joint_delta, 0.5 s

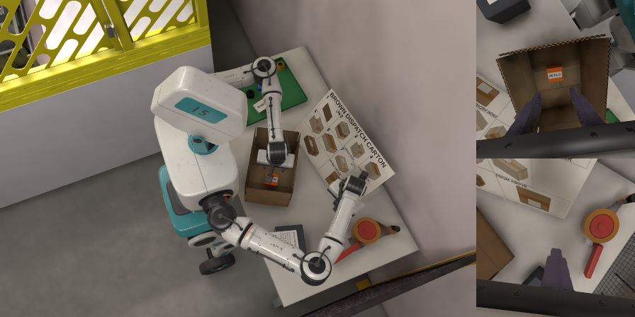R joints 97 52 -99 97 -86 85 24, 481 -279 167, 0 0 -100, 34 -94 0, 0. L joints 97 -3 -93 104 93 -94 -13, 313 -48 185, 9 14 -99, -87 49 -1, 62. Torso joints 383. Base. Camera 3 -551 1664, 12 37 -92, 94 -33 -1

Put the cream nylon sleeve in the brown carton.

R501500500500500500500500 L553591557571591458618500
